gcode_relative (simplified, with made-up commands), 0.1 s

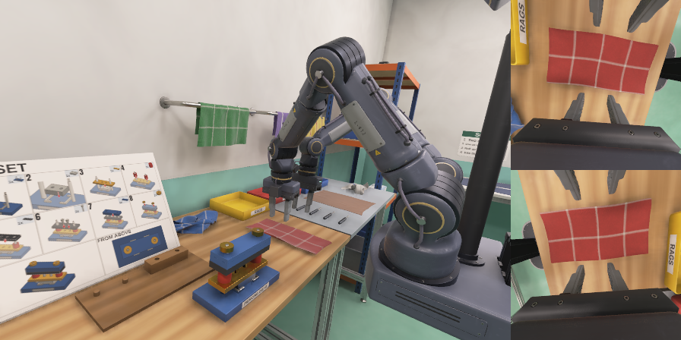R 443 -15 93, -1 11 -99, 100 -2 -1, 42. L 454 117 93, 0 -10 -99, -100 -5 0, 42. Base. Camera 44 832 406, 58 -79 -20, -79 -60 9

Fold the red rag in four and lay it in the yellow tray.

T1 G91 G1 X1.5 Y0.5 Z0.1 A0.2 B0.0 C0.4 S42.2
T2 G91 G1 X-1.6 Y-0.6 Z-0.4 A-0.1 B0.0 C-0.5 S42.1
